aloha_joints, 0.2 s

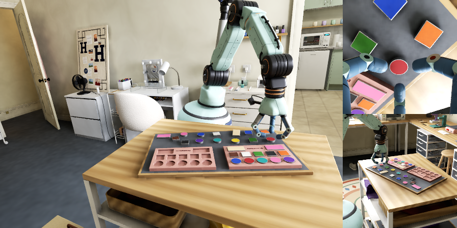R joints 55 27 96 10 51 -90, 281 -423 31, 0 0 -100, 88 48 0, 40, tips 0 -28 133, 25 14 132, -25 14 132. Torso joints 235. Base. Camera 287 -1187 384, -44 84 -33, 89 44 -9
[0.964, 0.477, 1.682, 0.176, 0.893, -1.572, 0.28, 0.000, -0.028, 0.133, 0.025, 0.014, 0.132, -0.025, 0.014, 0.132, 0.235, 0.000, 0.000, 0.000]

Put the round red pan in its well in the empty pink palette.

[0.964, 0.485, 1.682, 0.177, 0.884, -1.573, 0.29, 0.000, -0.028, 0.132, 0.024, 0.014, 0.133, -0.024, 0.014, 0.133, 0.235, 0.000, 0.000, 0.000]
